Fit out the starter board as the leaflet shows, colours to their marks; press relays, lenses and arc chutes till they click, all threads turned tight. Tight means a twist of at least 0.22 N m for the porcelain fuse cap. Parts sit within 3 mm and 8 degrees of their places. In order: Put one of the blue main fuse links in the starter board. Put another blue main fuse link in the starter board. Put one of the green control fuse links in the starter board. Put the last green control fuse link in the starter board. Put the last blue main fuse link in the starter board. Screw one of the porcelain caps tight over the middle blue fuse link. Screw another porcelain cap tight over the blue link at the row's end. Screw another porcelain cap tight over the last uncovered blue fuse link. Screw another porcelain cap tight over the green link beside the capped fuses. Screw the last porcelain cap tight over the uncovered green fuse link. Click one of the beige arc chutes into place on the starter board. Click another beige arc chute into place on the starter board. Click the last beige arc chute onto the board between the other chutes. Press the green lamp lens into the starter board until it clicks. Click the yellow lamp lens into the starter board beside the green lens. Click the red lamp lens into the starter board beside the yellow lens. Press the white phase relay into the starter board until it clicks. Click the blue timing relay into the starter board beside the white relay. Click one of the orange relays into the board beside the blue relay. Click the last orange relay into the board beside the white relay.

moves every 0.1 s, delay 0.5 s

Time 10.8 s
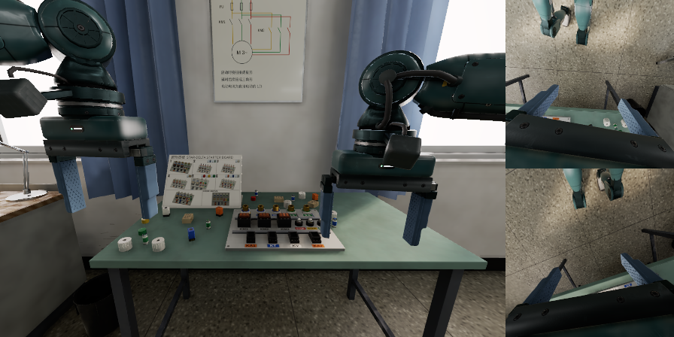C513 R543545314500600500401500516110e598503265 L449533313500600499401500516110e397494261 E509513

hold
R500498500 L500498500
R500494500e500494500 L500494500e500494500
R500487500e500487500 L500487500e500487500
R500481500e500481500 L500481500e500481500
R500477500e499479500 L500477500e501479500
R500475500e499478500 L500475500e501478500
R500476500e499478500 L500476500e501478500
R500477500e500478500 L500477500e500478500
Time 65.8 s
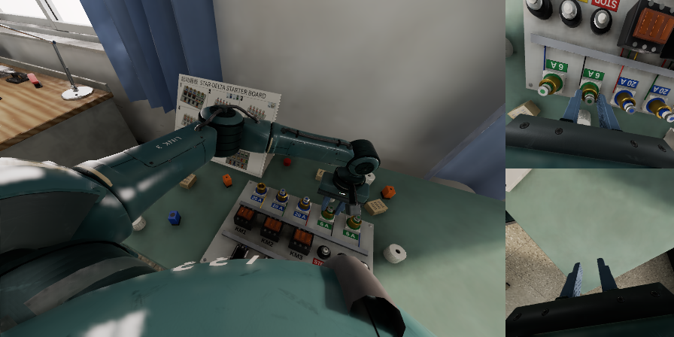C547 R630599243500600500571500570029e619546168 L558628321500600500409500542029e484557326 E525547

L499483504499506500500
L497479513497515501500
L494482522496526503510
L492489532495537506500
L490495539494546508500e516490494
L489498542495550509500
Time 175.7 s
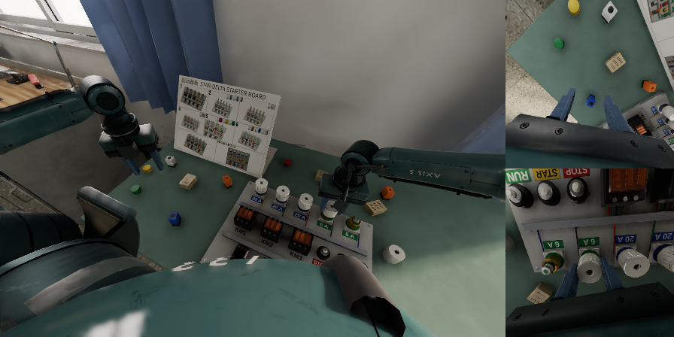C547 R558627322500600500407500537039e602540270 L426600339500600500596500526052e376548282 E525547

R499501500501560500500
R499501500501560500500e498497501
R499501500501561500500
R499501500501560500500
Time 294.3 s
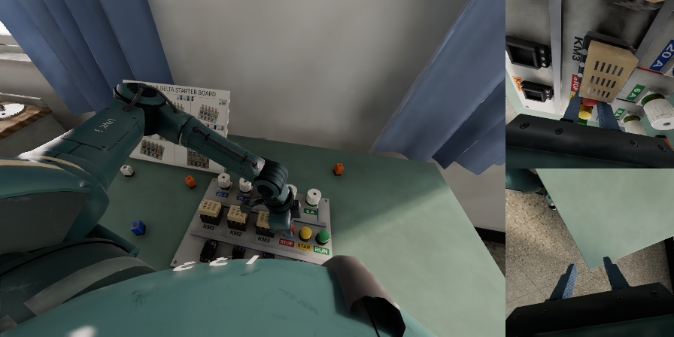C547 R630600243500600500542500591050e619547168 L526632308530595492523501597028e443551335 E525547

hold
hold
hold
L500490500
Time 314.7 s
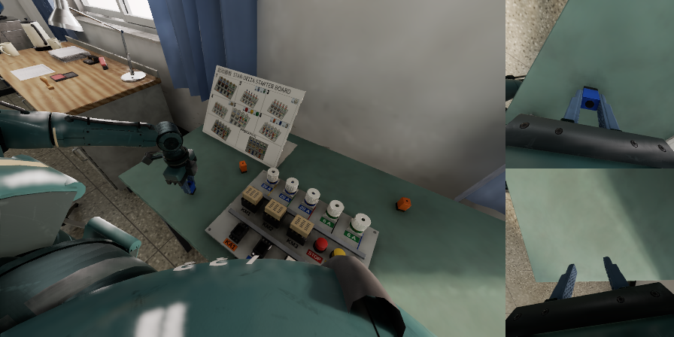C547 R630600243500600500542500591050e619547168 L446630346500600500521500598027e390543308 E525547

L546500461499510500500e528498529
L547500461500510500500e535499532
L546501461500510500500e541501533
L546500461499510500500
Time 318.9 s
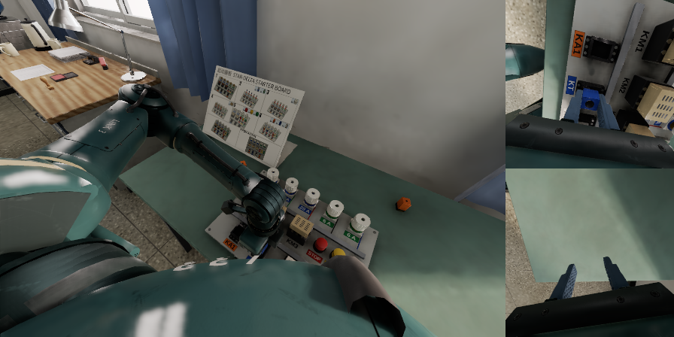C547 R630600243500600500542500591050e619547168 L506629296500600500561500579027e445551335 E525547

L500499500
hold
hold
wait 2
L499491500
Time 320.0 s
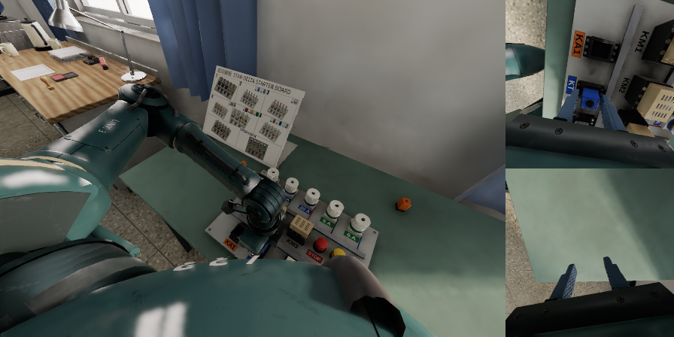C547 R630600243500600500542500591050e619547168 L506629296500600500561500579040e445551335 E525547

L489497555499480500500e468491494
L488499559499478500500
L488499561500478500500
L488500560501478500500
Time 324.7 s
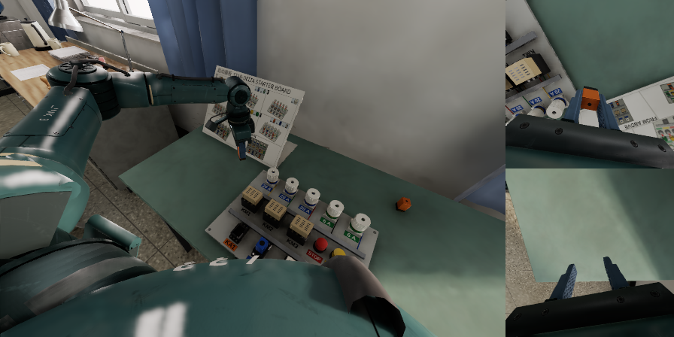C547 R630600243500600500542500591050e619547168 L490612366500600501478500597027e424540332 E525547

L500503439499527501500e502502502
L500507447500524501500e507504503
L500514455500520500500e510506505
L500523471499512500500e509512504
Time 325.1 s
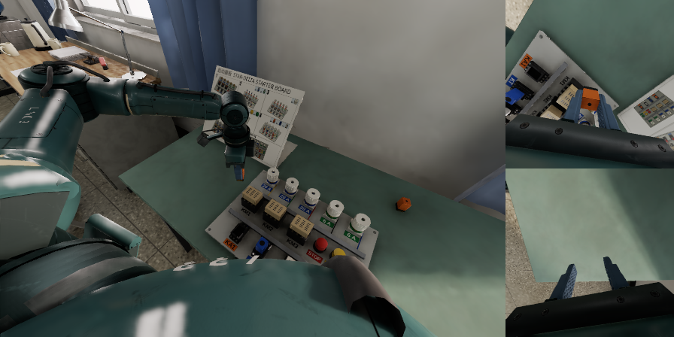C547 R630600243500600500542500591050e619547168 L490612341500600501515499599027e417540329 E525547

L500526485499506500500
L500523494
L500517498500501500500
hold
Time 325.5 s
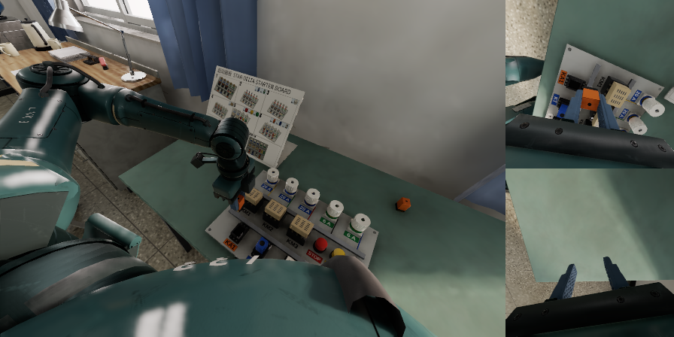C547 R630600243500600500542500591050e619547168 L490613316500600501550499586027e417540329 E525547

L500502500
hold
hold
hold
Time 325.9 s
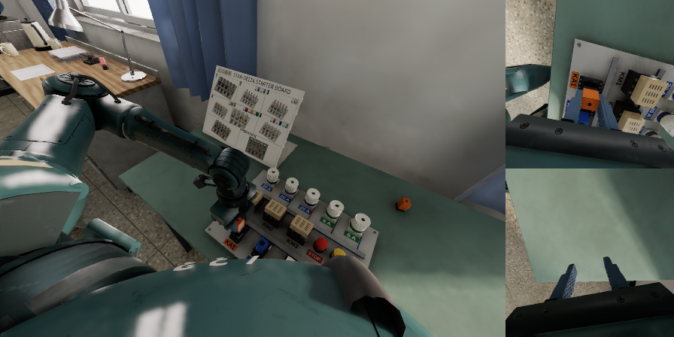C547 R630600243500600500542500591050e619547168 L490622308500600500560500580027e421545330 E525547

hold
hold
L500506501
L500511502
L500513501
L500510501
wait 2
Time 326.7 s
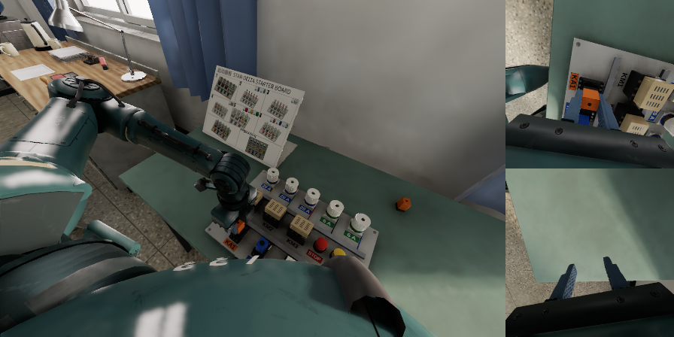C547 R630600243500600500542500591050e619547168 L490624308500600500561500579027e421546330 E525547

hold
L501507500
L501511500
L501512500
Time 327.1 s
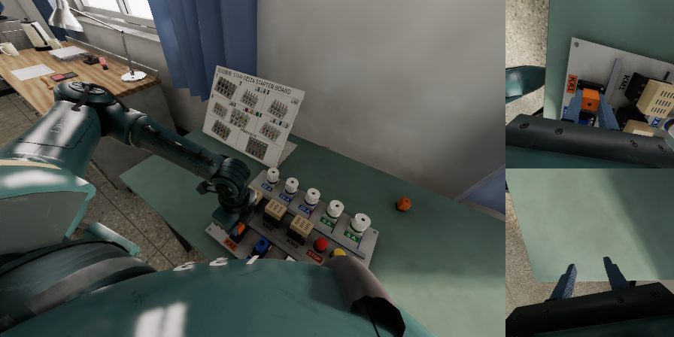C547 R630600243500600500542500591050e619547168 L490628308500600500561500579027e422548331 E525547

L501511500
hold
hold
hold
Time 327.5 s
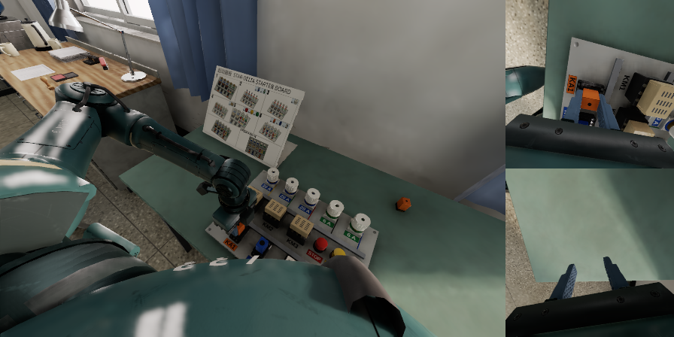C547 R630600243500600500542500591050e619547169 L490629308500600500561500579027e422548331 E525547

L501505500
L500501500
L501499500
L501498500
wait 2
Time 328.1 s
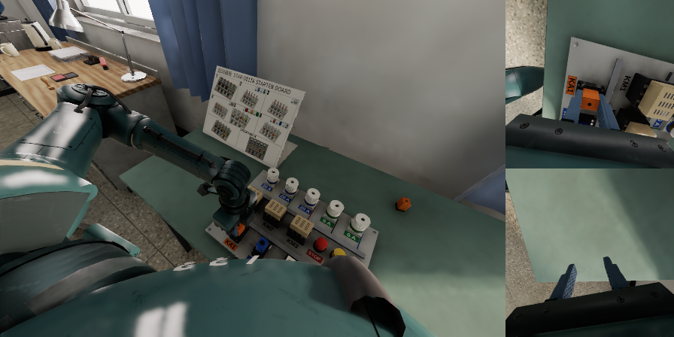C547 R630600243500600500542500591050e619547169 L490630308500600500561500579027e422549331 E525547

hold
L501499500500500500513
hold
L501500500
hold
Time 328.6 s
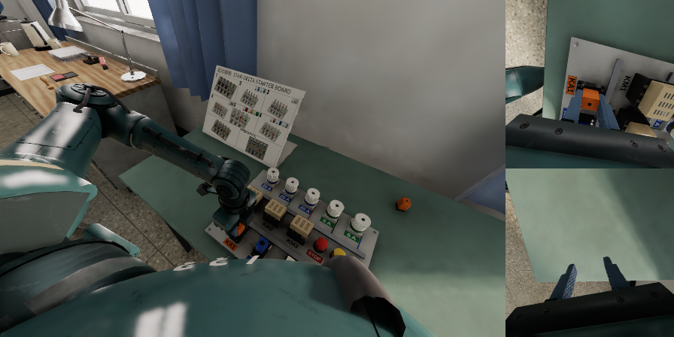C547 R630600243500600500542500591050e619547168 L490629308500600500561500579027e422549330 E525547

L499501500
hold
hold
hold
R499502508500504500494 L500490500
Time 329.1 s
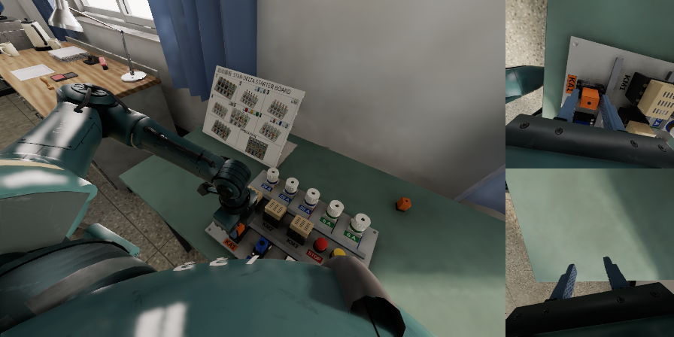C547 R630600243500600500542500591050e619547168 L490629308500600500561500579040e422549331 E525547

R498504517501509501500 L500477500
R497507529501514502500 L500461500e495479499
R497509539501519502500 L499450499e492472499
R496511550502524502500 L498445500e492471496
R494512557502528502500e519485553 L495447502500501500500e488474493
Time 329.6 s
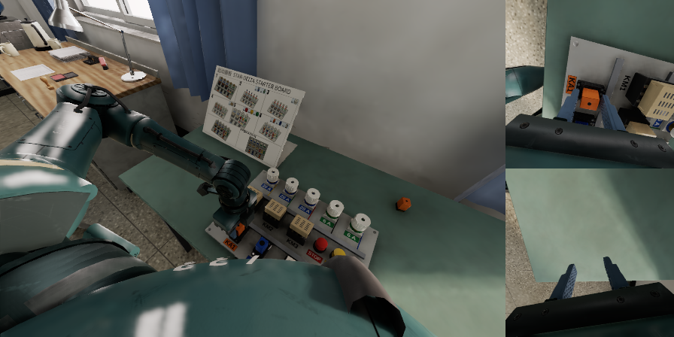C547 R630600243500600500542500591050e619547168 L490629308500600500561500579040e422549330 E525547

R494512560503530502500e514483558 L484458507
R494512561503530502500e509483558 L470473514500500500500
R495514561504530501500 L454488521
R496512562504530501500 L445496526
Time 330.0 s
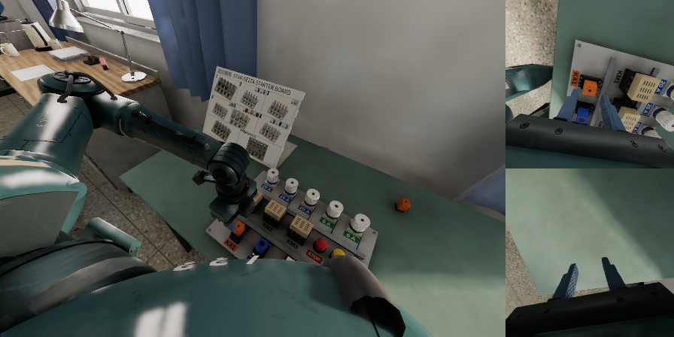C547 R629603254498600501559500581044e624542178 L490615308500600500561500579040e420542330 E525547

R495512560504530501500 L442500528500500500500
R496513560504530500500 L441501528
R496513560504529500500 L440501529
R496512557504528500500e484503553 L440501529
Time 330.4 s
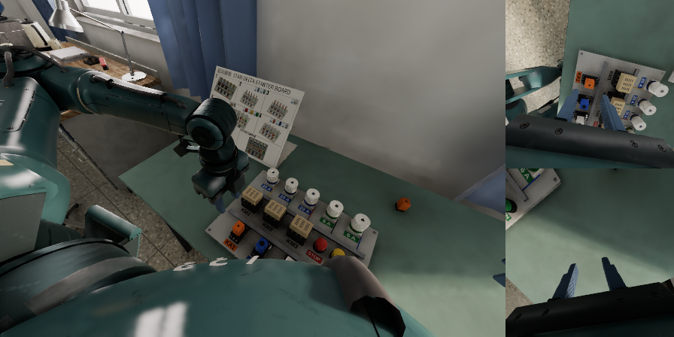C547 R626608278496600505586501551044e630535202 L483597311500600500561500579040e409534324 E525547

R497510551504525499500e482503548 L443500528
R498509545503522499500e482508539 L448500526501500500500
R499510535503517499500e484510532 L457502521
R499511526502513499500e486509525 L467505517
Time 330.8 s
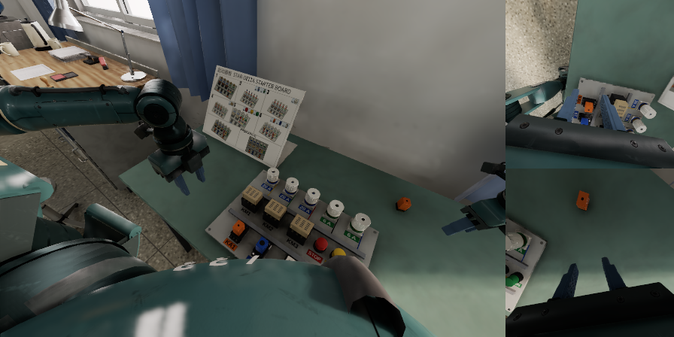C547 R625614303499599511600500510044e629535226 L460596322501600500561500579040e386539303 E525547

R500512515502508499500 L480509510
R500511507 L491511505
R501507502 L498507501
L500503500
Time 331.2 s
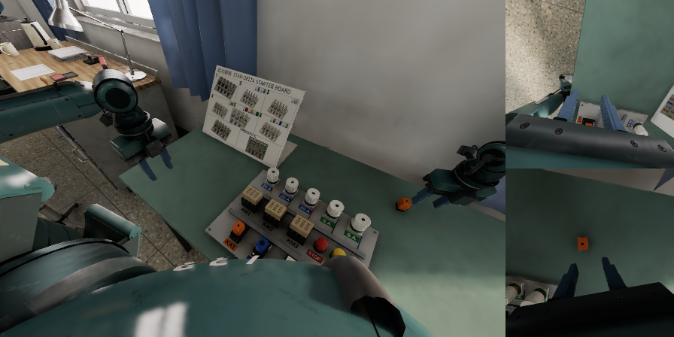C547 R623619324504599515597500474044e622537246 L436596334501600499561500579040e377542286 E525547

hold
hold
hold
hold
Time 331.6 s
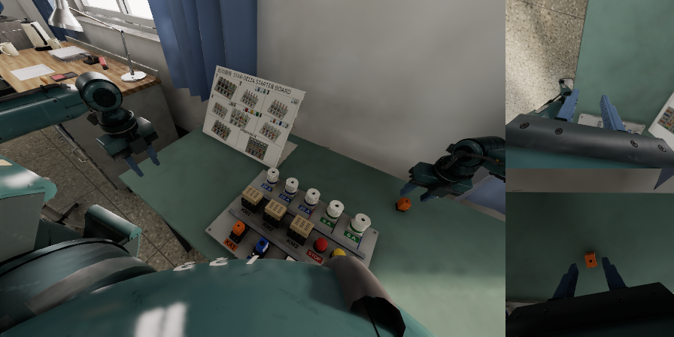C547 R623624332506598516592500462044e618541253 L427599338501600500561500579040e376543282 E525547

hold
R500507500500500500490
R500515500
R500521500
R501521500
R501517500
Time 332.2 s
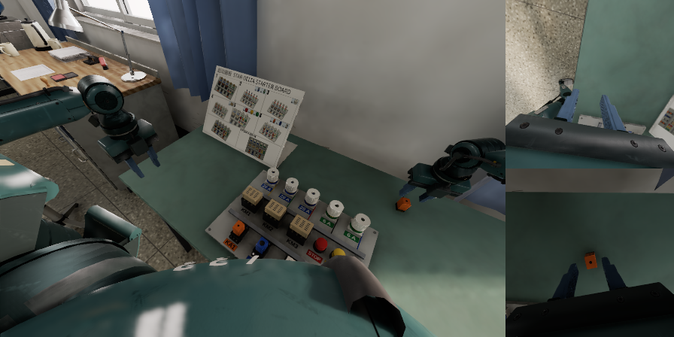C547 R623624332507598517592500462044e618541253 L426600338500600500561500579040e376543282 E525547

R500512500
R499506500
R500502500
hold
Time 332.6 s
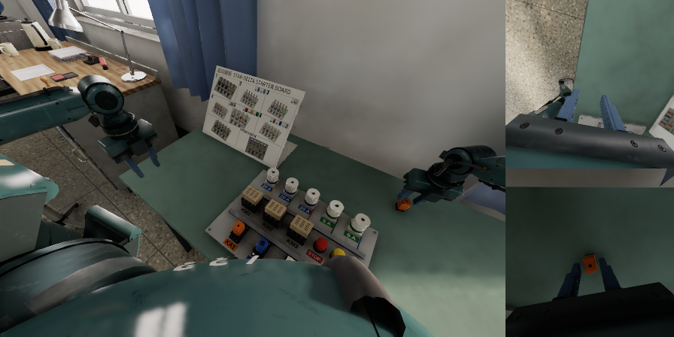C547 R623630332506598516592500462034e617544254 L427600338500600500561500579040e376543282 E525547

R500500500500500500466
hold
R500500500
hold
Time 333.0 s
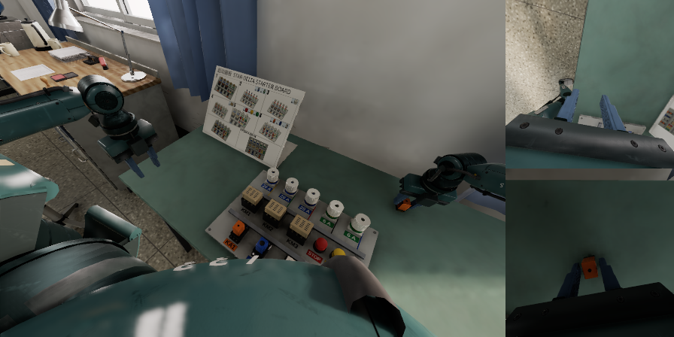C547 R623635332506598517592500462034e616547255 L427600338500600500561500579040e376543282 E525547

hold
hold
hold
hold
R500490500
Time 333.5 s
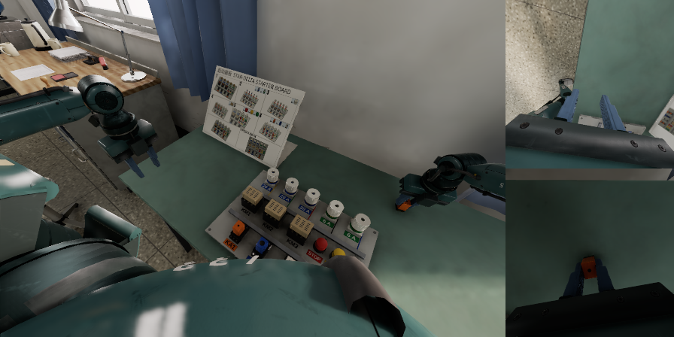C547 R623635332506598517592500462021e616547255 L427600338500600500561500579040e376543282 E525547

R500479500
R500465500
R498458499499498500500
R492459495499492500500
R483467489500484500500
R471481480500473500500
R460491474500463500500e511489478
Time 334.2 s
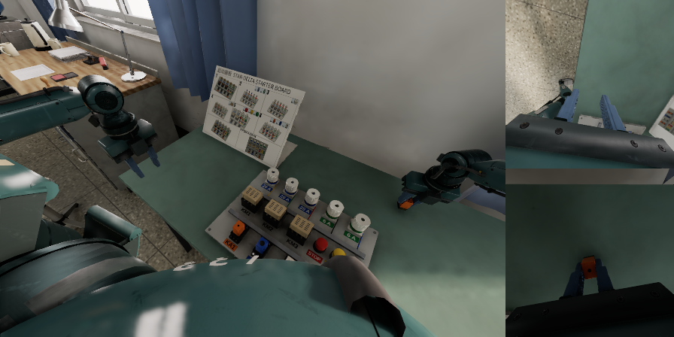C547 R623631332507598517592500462021e617545254 L426600338500600500561500579040e376543282 E525547

R452499469499456500500 Le500503499
R447500465499451500500
R445501462499448500500
R446501463499449501500
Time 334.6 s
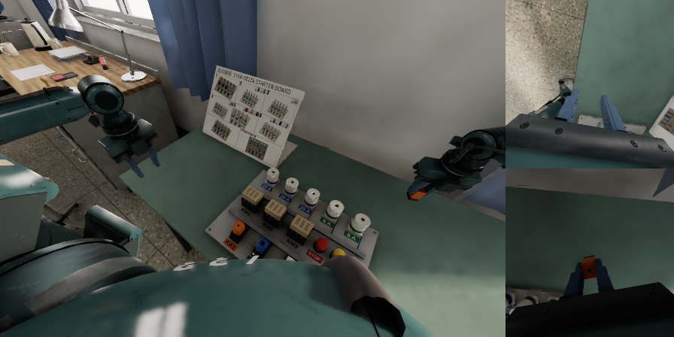C547 R619615330505598517596500473021e620536249 L427600338500600500561500579040e376543282 E525547

R445502462499449501500e501500497
R445501462499448501500e499498502
R446500462500448500500e497498507
R447501462499449500500e495499513
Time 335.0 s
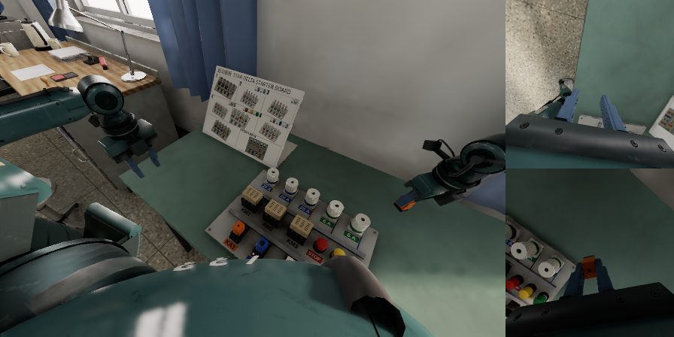C547 R601612317495598517595499532021e625533240 L426600338500600500561500579040e376544282 E525547

R448501462499450500500e491499520
R449501463499450500500e487500526
R452500465499453500500e484499530
R456501468499457500500e481501532
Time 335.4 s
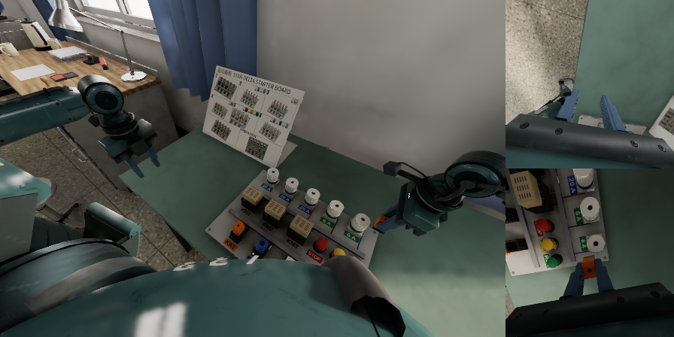C547 R578612302485598509548499588021e625533238 L426600338500600500561500579040e376544282 E525547

R463505473500463501500e480501530
R470510477500469501500e480506527
R479517484499478500500
R487522490499487500500
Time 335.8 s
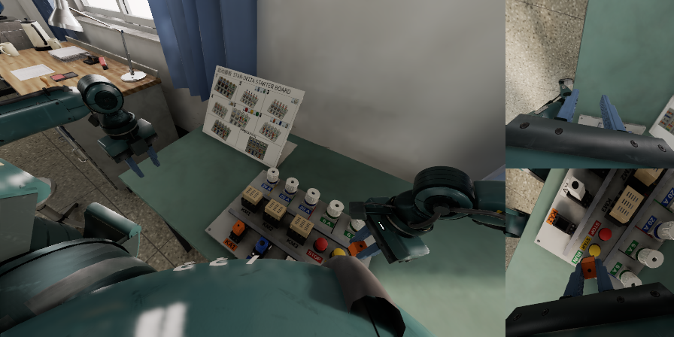C547 R556612286484599497477500597021e622532245 L426600338500600500561500579040e376544282 E525547

R494521496500494500500
R498515499
R500508500
hold
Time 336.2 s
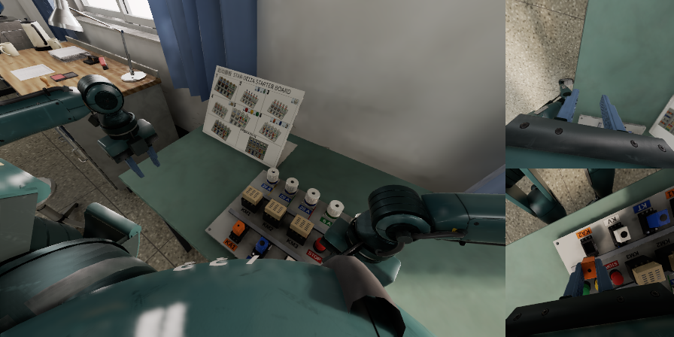C547 R540615274488599488429500570021e614533258 L427600338500600500561500579040e376544282 E525547

R500500500
hold
hold
hold
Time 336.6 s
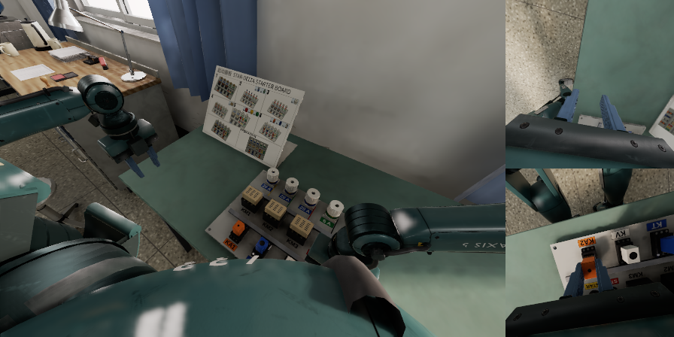C547 R537623272490599486421500561021e610539263 L426600338500600500561500579040e376544282 E525547

hold
R500505499500499500500
R500510499
R500512500
R501509500
R500506500
hold
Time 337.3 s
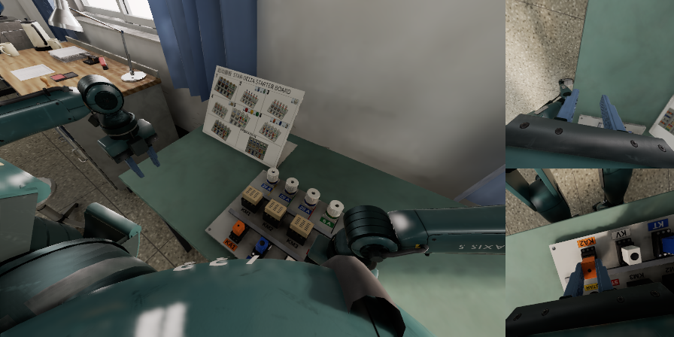C547 R537623272490599486421500561021e610539263 L426600338500600500561500579040e376544282 E525547

hold
hold
R500507500
R500510500
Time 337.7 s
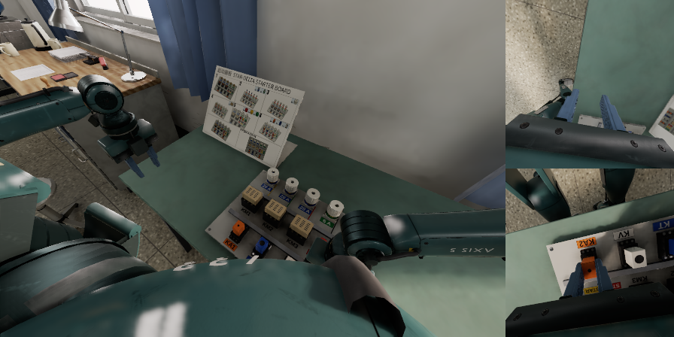C547 R537627272490599486420500560021e609542264 L426600338500600500561500579040e376544282 E525547

R500512500
R500511500
L500500501
hold
hold
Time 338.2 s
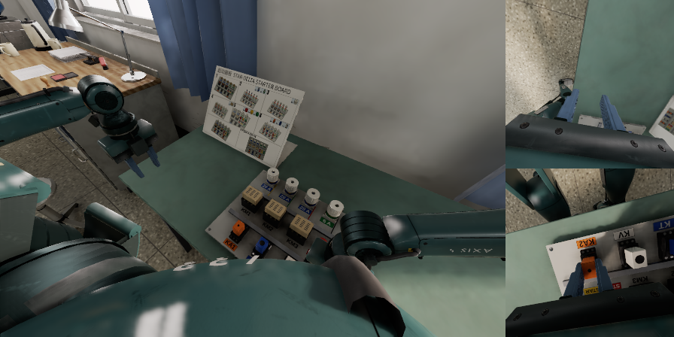C547 R537627272490599486420500560021e609542264 L426600338500600500561500579040e376544282 E525547

hold
R500505500
R500501500
R500499500
R500498500
